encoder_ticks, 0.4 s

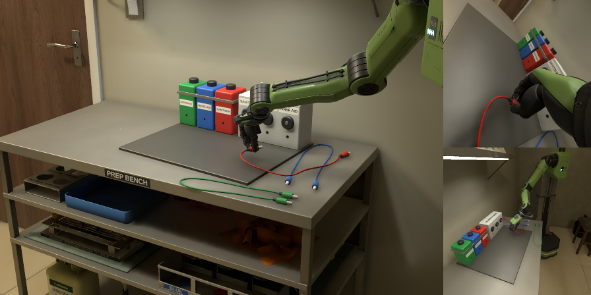R joints 5 44 63 -64 64, 382 -635 53, -19 -16 -97, 34 -94 8, 10, tips 15 35 124, 23 60 126, 5 59 125, -10 42 56. Torso joints 826. Base. Camera 552 985 654, -4 -94 -35, -100 5 0
2110,2543,2761,1321,2772,10,15,35,124,23,60,126,5,59,125,-10,42,56,826,0,0,2048

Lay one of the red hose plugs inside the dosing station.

2263,2492,2549,1423,2697,0,19,64,111,21,45,120,5,46,118,-10,42,56,826,0,0,2048
